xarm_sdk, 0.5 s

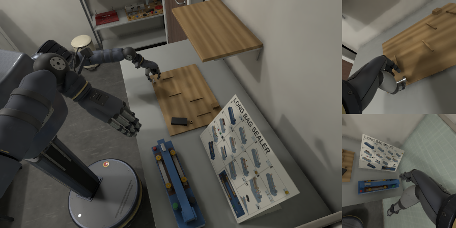R 440 29 439, 0 0 -100, 100 0 0, 96, tips 15 -12 123, 21 106 124, 4 106 125, -13 107 122, -28 104 102. L 282 596 45, 9 -13 -99, -79 -61 1, 19, tips 15 -23 124, 15 -70 126, 7 -43 71, -10 -41 63, -21 -39 57. Camera 728 -245 931, -24 55 -80, 95 30 -8
right.set_servo_cartesian([439.9, 29.3, 438.6, -180.0, 0.0, 90.0])
right.set_gripper_position(850)
right.move_thumb(14.9, -12.0, 123.1)
right.move_index(21.1, 105.6, 124.2)
right.move_middle(3.9, 106.3, 125.3)
right.move_ring(-12.5, 106.7, 121.6)
right.move_little(-28.1, 104.4, 102.2)
left.set_servo_cartesian([282.2, 596.5, 44.8, 179.7, -9.1, -52.4])
left.set_gripper_position(165)
left.move_thumb(15.3, -23.2, 124.3)
left.move_index(14.9, -70.3, 125.7)
left.move_middle(6.7, -43.3, 71.4)
left.move_ring(-9.7, -40.6, 62.8)
left.move_little(-21.0, -39.1, 57.3)

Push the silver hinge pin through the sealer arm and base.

right.set_servo_cartesian([440.0, 29.3, 438.6, -180.0, 0.0, 90.0])
left.set_servo_cartesian([282.4, 596.8, 41.5, 179.7, -0.2, -52.3])
left.set_gripper_position(170)
left.move_thumb(15.4, -23.0, 124.3)
left.move_index(14.8, -70.2, 125.7)
left.move_middle(6.3, -43.7, 73.8)
left.move_ring(-9.7, -40.5, 65.3)
left.move_little(-21.3, -39.1, 58.9)
